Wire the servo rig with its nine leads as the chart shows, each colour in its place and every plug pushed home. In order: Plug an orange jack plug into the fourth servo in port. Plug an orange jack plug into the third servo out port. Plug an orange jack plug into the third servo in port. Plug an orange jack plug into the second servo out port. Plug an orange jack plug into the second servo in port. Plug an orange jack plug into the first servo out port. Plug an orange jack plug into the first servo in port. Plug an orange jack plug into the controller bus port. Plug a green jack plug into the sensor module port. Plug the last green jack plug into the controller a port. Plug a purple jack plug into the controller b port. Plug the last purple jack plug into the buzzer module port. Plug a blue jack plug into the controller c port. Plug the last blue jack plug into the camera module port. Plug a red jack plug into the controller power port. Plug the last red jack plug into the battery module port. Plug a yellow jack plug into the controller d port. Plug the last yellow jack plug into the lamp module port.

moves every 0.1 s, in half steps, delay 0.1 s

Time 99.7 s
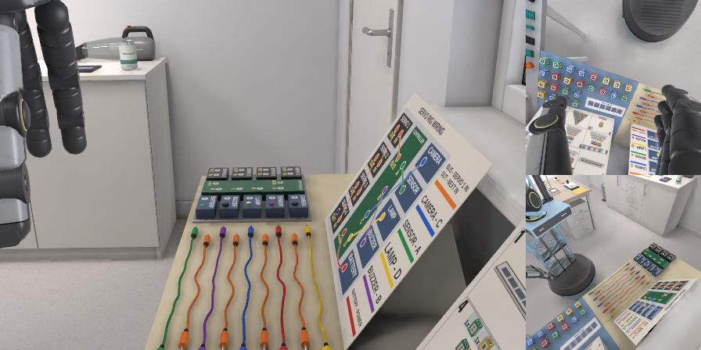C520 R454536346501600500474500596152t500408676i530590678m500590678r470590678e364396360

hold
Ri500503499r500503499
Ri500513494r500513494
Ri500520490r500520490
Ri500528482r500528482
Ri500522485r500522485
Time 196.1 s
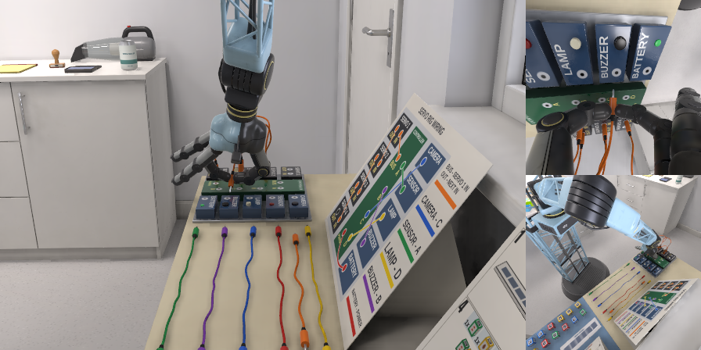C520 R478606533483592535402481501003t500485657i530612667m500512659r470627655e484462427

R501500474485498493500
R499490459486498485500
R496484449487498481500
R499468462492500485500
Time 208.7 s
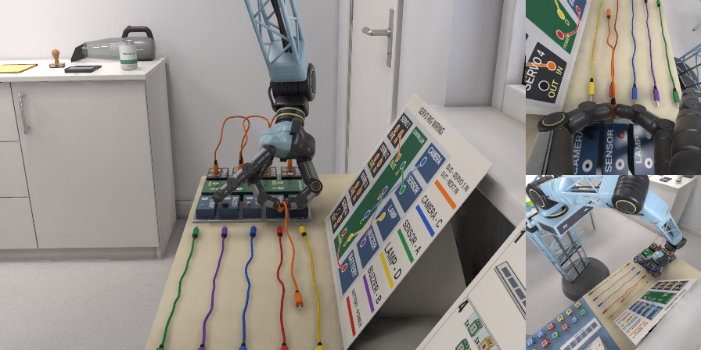C520 R504609499487578439401484500002t500486657i530616665m500512660r470625656e478473470

R499488523538506493500
R499488528543506493500
R498490530543504493500
R497494524541502493500
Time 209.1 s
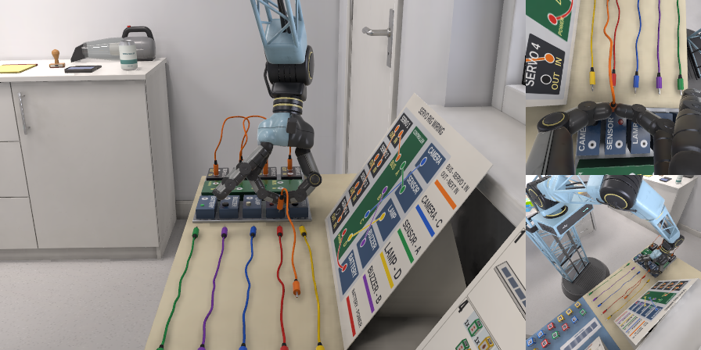C520 R504607504491592461401490501003t500485658i530616665m500512661r470625656e480462458

R497494516532502494500
R499476507518502495500
R501456508504498495500
R506452539495486493500
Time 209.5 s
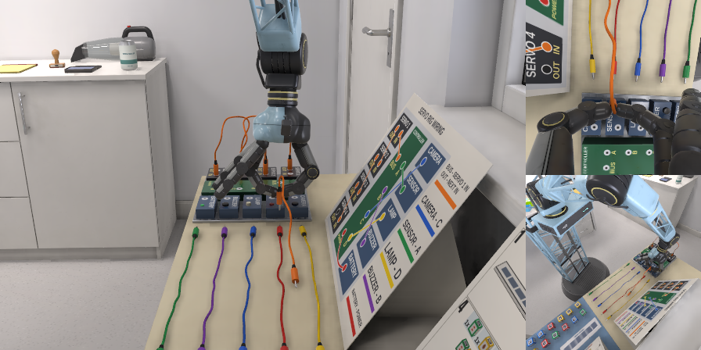C520 R503604507495597478400495500003t500485658i530616665m500512661r470625656e481455447

R508464576492474493500
R510482607493464496500
R511494618497460497500
R513500622498460499500
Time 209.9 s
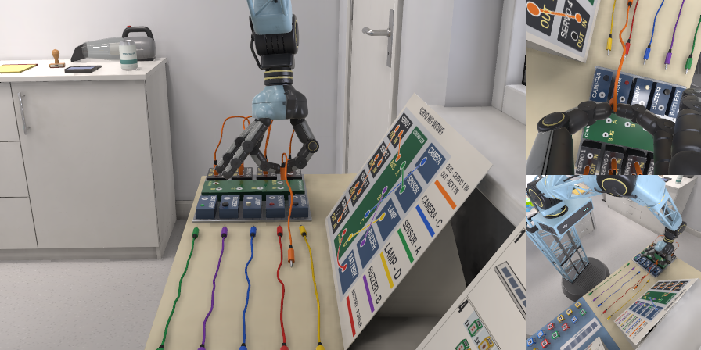C520 R505597524503597474402498480003t500485658i530616665m500512661r470625656e477453458

R513500622500458497500
R513502622500458497500
R511506613501462498500
R508520579501474498500
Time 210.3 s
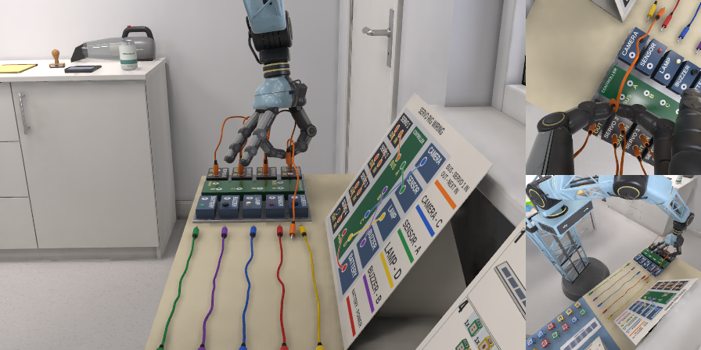C520 R509598549511596476412498452003t500485658i530616665m500512661r470625656e474462475

R504530544501486498500
R502522515501494498500
hold
hold
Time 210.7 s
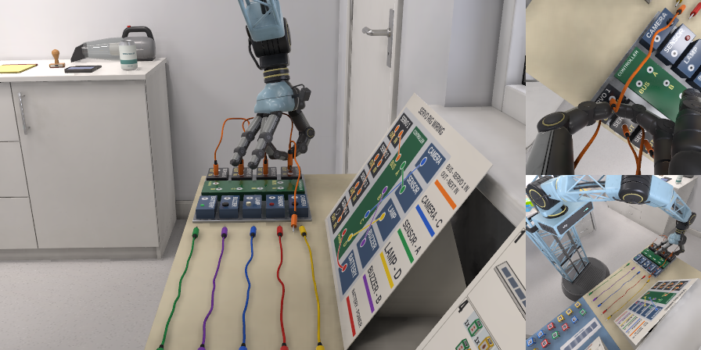C520 R510602558513597477417498444003t500485658i530616665m500512661r470625656e472471483

hold
hold
R500506500499500502500
R502512501499500504500
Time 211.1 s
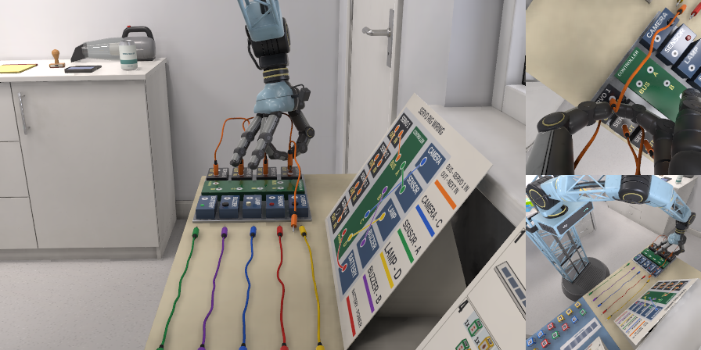C520 R510602558513597477417498444003t500485658i530616665m500512661r470625656e472470483

R502518501
R501516498499500502500
R498514499
R500516500
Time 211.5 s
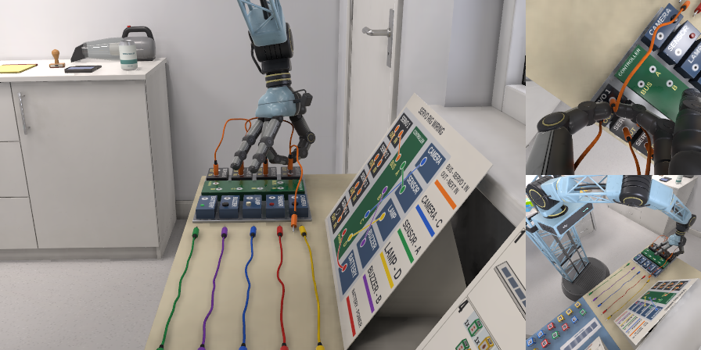C520 R510605558511597476417495444003t500485658i530616665m500512661r470625656e472474484

R500518500
R500518500
R500520500
R500524500
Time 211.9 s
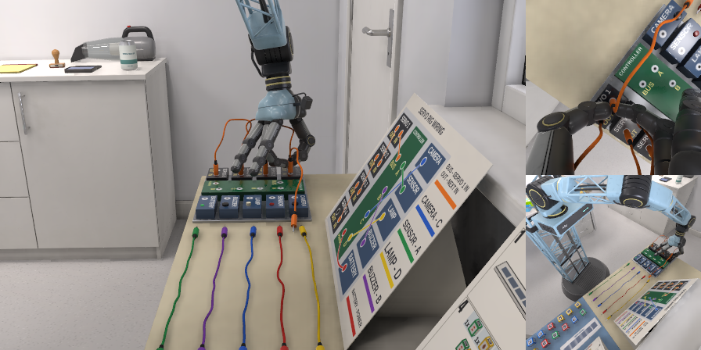C520 R510607558511597476417495444003t500485658i530616665m500512661r470625656e472475485

hold
hold
R500514500t500499500i500505496m500491494r500500501
R500510500t500495500m500505499
R500508500t500494500i500505496m500506499
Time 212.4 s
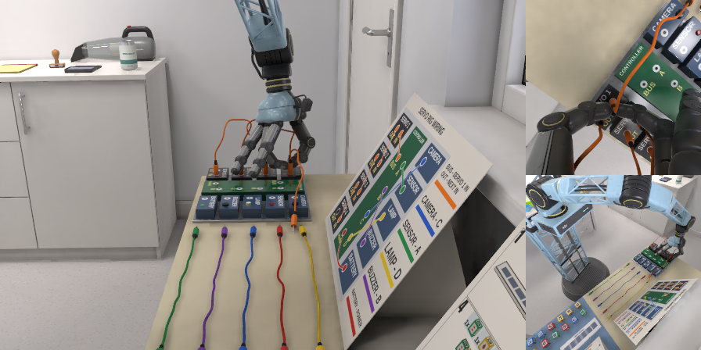C520 R510608558511597476417495444004t500485658i530617664m500512661r470625656e472476485

R500502500t500494501i500505495m500508500r500499501
R498494499t500495501i500504496
R500486500i500504496r500499501
R506470500m500500501
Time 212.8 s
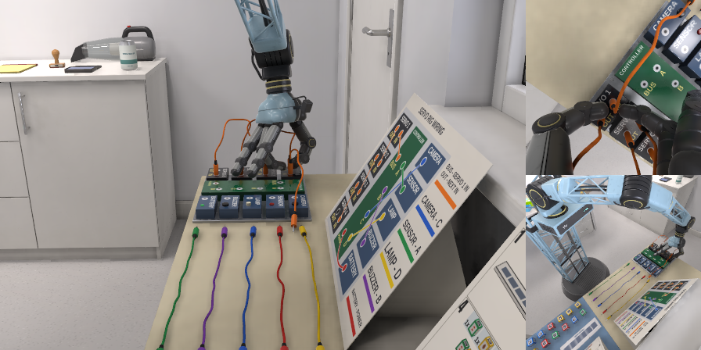C520 R510608558510597476417495444016t500479658i530620661m500519659r470625657e472476485

R513450501t500504499i500504496m500498499r500499501
R528424498t500508497i500501499m500493497r500496503
R539412492502502501500t500511496i500498502m500487494r500494505
R535424456503510505500t500499500i500505495m500501501r500501499
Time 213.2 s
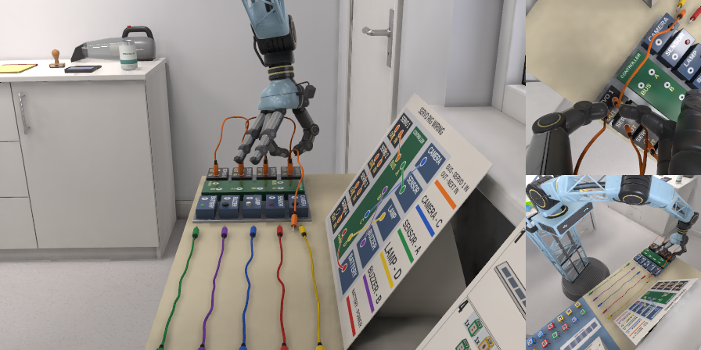C520 R513598558511597477417496444013t500481657i530620661m500518659r470623658e472470483

R521448418506518511500t500497502i500505496m500503503
R504480386508524515500i500506495
R490504372510526516500r500502498
R481518367511528518500
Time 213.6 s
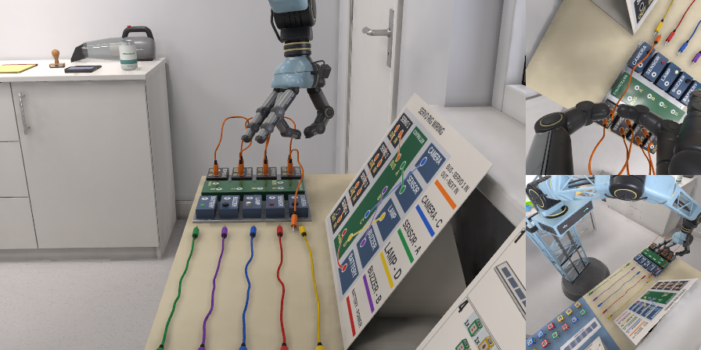C520 R517587543503598480412493453011t500482658i530624658m500516660r470624658e477460466

R478518367511528518500t500499500
R478520367512528516500i500501499
R480528374512528516500
R484548393511522512500
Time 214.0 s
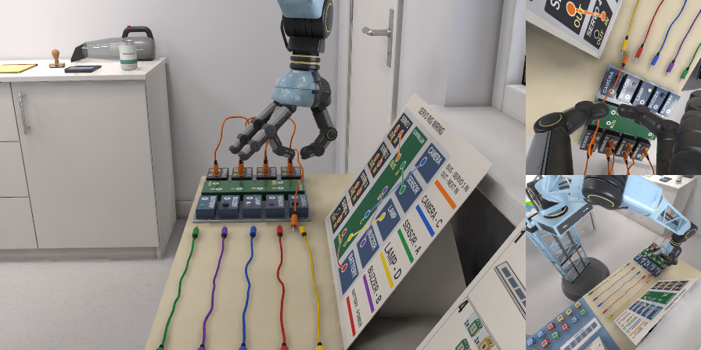C520 R512590517490599489405487470012t500481658i530624658m500517660r470624657e482454439

R489570421508514509500
R493572457503508505500
R497558479
R499532492
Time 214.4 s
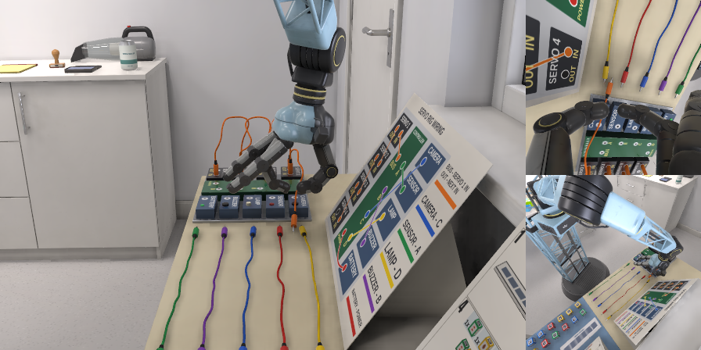C520 R510602500483598497403482481012t500481658i530623658m500517660r470625657e484460423

hold
hold
hold
R500522500
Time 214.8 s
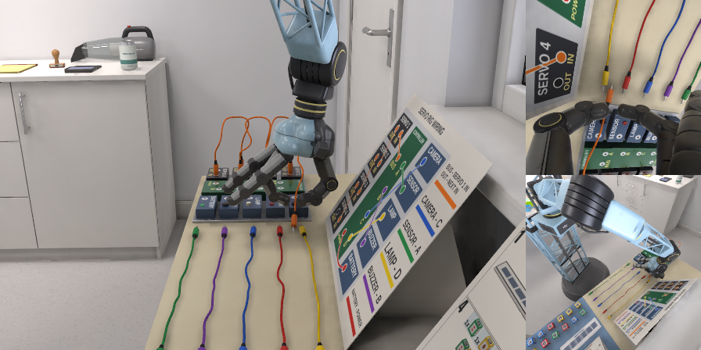C520 R510606499483598497403482481012t500481658i530623658m500517660r470625657e485463423

R501544498500498503500
R500546500
R500532500
hold
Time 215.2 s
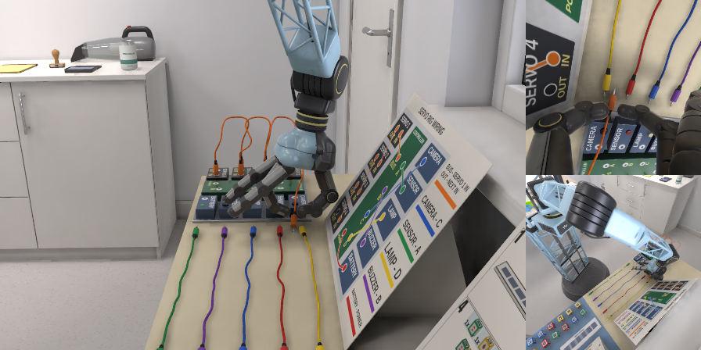C520 R510613499481598497404481480012t500481658i530623658m500517660r470625657e486469424

R500504500
R500500500
hold
hold
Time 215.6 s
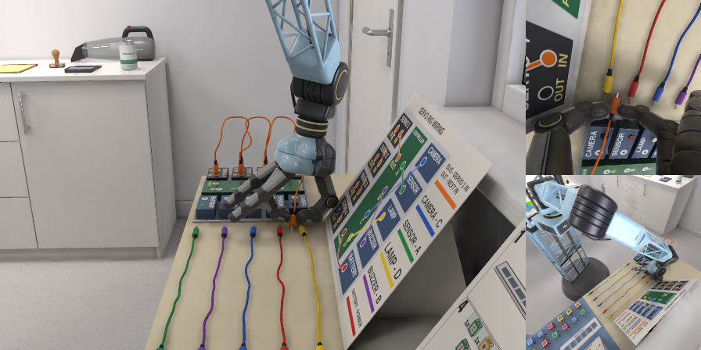C520 R510615499481598497404481480012t500481658i530623658m500517660r470625657e486470424

hold
Rt500504500m500497500
Rt500505500m500495500
Rt500505500
Rt500502498i500501499m500495497r500499501
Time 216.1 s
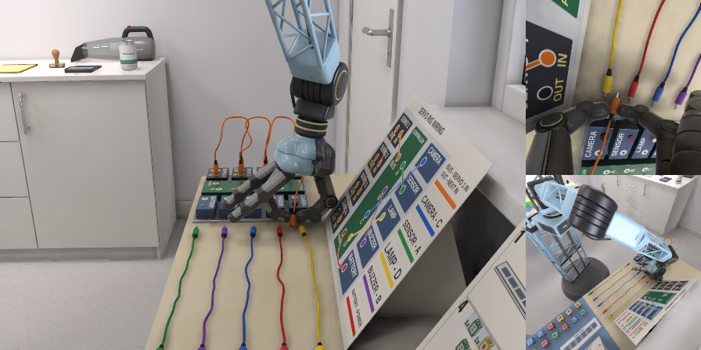C520 R510615499481598497404481480009t500483658i530623658m500515660r470625657e486470424

Rt500508494i500498502m500484490r500494505
Rt500515490i500494505m500475482r500493506
R500488500503500500500t500516489i500491507m500474481r500492506
R500468503504502501500t500517490i500491507m500473482r500492506
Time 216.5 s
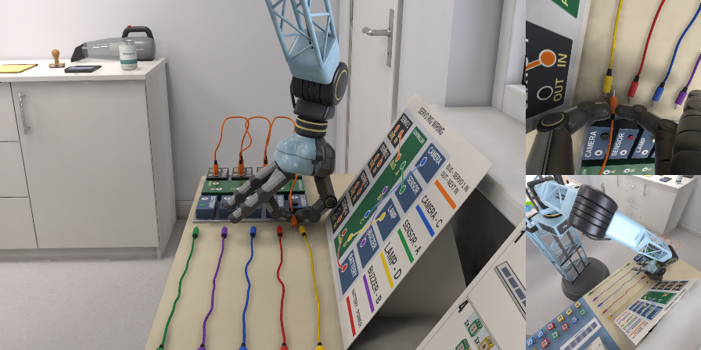C520 R510615499481598497404481480004t500485657i530619662m500512659r470619661e486469424

R496450507509504502500i500494505r500492506
R488444516513506503500i500497502r500492505
R474454530516508503500t500517489m500473480r500492505
R455474548520512504500i500498501r500492505
